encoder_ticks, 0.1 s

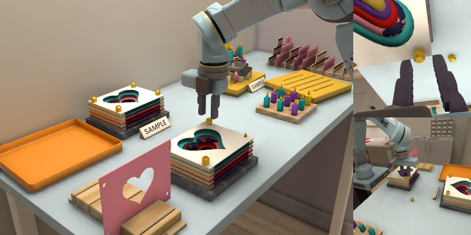R joints 23 31 5 86 -24 75 -128, 571 -188 903, 0 0 -100, 100 -2 0, 24. Torso joints 366. Base. Camera 114 467 1264, 59 -69 -42, -76 -65 -2
2313,2395,2102,3031,1780,2898,592,24,366,0,0,2048

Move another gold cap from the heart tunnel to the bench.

2314,2402,2102,3037,1784,2884,597,24,366,0,0,2048
